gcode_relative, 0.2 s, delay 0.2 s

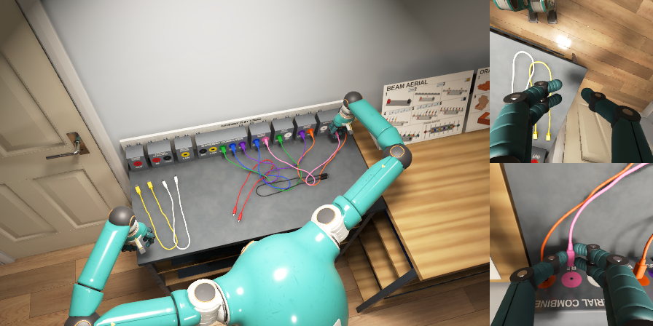R 433 -612 71, 6 -1 -100, 29 96 1, 6, tips 0 -13 145, 12 10 147, -12 10 146. L 382 327 147, 1 -1 -100, 0 100 -1, 27, tips 0 23 146, 12 -21 147, -12 -21 147. Base. Camera -161 270 1384, 44 -29 -85, -53 -85 2

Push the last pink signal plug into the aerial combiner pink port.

T1 G91 G1 X3.8 Y-1.7 Z-0.2 A0.0 B0.0 C0.3 S0.0
T2 G91 G1 X0.0 Y0.0 Z0.0 A0.0 B0.0 C0.0 S26.8
